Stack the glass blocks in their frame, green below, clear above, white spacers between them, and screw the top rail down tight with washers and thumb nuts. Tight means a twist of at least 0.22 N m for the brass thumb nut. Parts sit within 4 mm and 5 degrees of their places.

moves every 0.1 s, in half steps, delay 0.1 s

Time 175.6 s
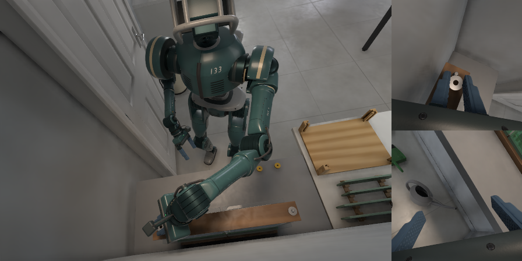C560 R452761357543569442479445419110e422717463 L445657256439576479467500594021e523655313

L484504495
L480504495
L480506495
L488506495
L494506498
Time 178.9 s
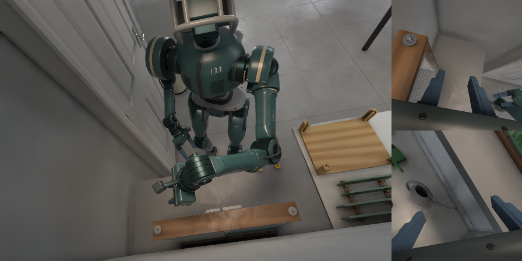C560 R452761357543569442479445419110e422717463 L453662283445583491488502599039e534666313

L548562587503518484500e572516505
L553572578505514484500e563526510
L556578568505512484503e557536516
L558584556503508484500e557542522
L561588546501506484500
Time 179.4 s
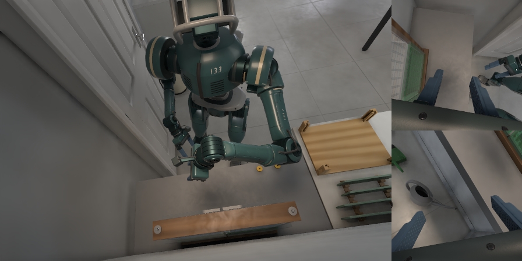C560 R452761357543569442479445419110e422717463 L466678304455590500502501600045e551672315

L564588538501502486500
L564588534501500486500
L568588530501498484500
L570586527501496484503
L575586525501494484500
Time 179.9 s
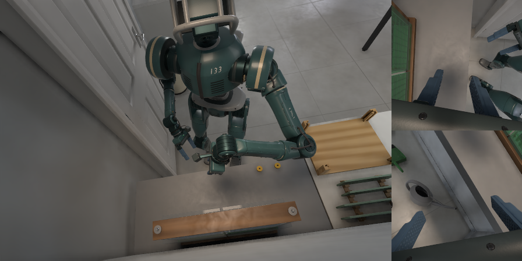C560 R452761357543569442479445419110e422717463 L483701315468595501504501600045e568682323

L577582521501492484500
L579580517501488482500
L581580515501486482500
L583578513501484484500
L587576512501482484500
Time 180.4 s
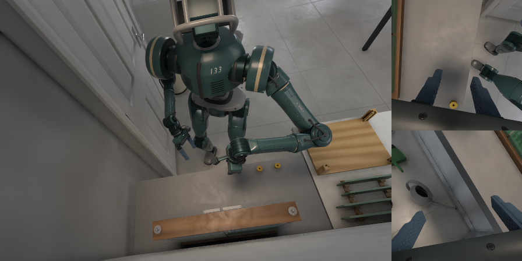C560 R452761357543569442479445419110e422717463 L503723320482598499495500600048e585684335

L588574510501482482500
L584570507501482482500
L572562507503486486500
L558548506501488490500
L532526504500494494500
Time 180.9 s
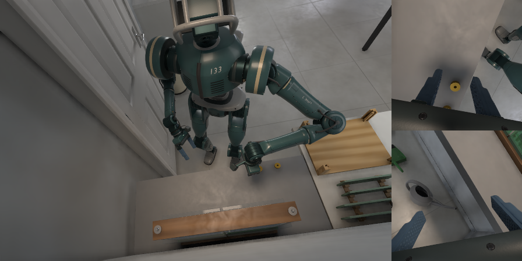C560 R452761357543569442479445419110e422717463 L525742322497600500479500598048e598680346

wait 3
L500500500
hold
B499501501
B499503503
B498505505
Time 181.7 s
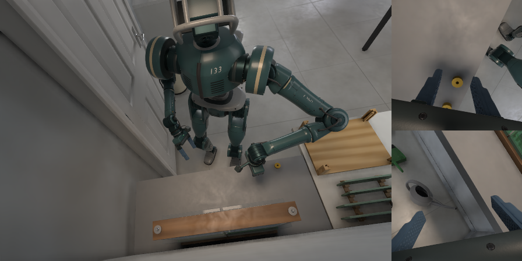C560 R452761357543569442479445419110e422717463 L529746323499600500476500597048e600679347

B497507507
B497508508
B497509508
B496509509
B496509509
